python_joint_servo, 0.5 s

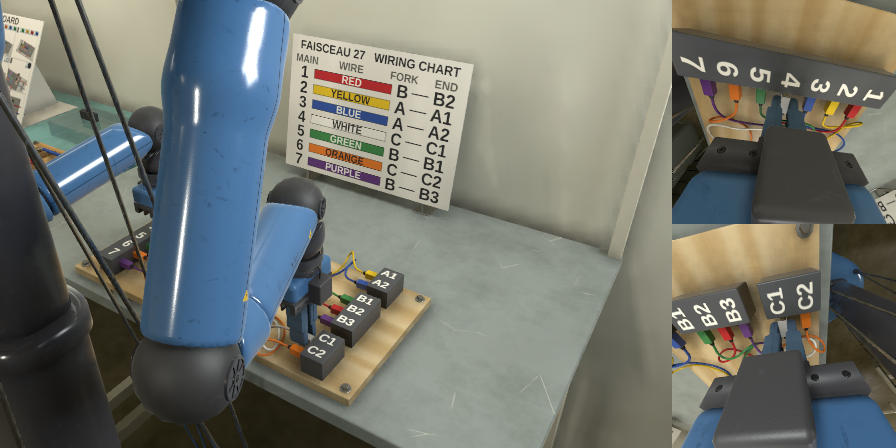R joints -18 -39 135 0 -96 108, 193 -181 896, 0 -1 -100, -100 0 0, 11. L joints -9 -25 127 0 -102 99, 274 185 895, 0 0 -100, 100 0 0, 11. Torso joints 768. Base. Camera -378 -611 1534, 71 46 -53, 54 -84 0
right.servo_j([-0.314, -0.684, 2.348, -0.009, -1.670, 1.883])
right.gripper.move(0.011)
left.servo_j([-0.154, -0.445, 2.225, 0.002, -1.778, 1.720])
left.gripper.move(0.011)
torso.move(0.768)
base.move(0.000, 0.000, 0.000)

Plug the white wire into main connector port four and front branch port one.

right.servo_j([-0.227, -0.693, 2.351, -0.016, -1.664, 1.795])
right.gripper.move(0.000)
left.servo_j([-0.089, -0.447, 2.227, -0.002, -1.779, 1.656])
left.gripper.move(0.000)
